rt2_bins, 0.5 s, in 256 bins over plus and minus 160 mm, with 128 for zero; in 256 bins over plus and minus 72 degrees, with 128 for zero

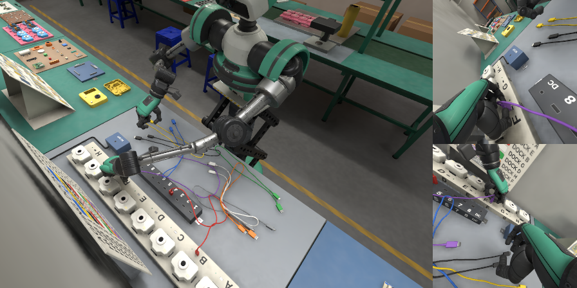R 440 -91 104, -1 0 -100, 100 1 -1, 13, tips 17 27 106, 17 67 108, 7 43 74, -10 40 66, -21 39 60. L 645 22 44, 14 -7 -99, -13 99 -8, 2, tips 17 -34 107, 19 -57 109, 6 -45 63, -10 -43 56, -22 -42 51. Base. Camera 717 603 796, -46 -48 -74, -76 64 6

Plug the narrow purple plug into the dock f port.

0 128 128 128 128 128 128 221 128 128 128 128 128 128 128 128 128 128 128 128 128 128 128 128 128 123 126 126 122 255 128 128 128 128 128 128 128 128 128 128 128 128 128 128 128 128 128 128
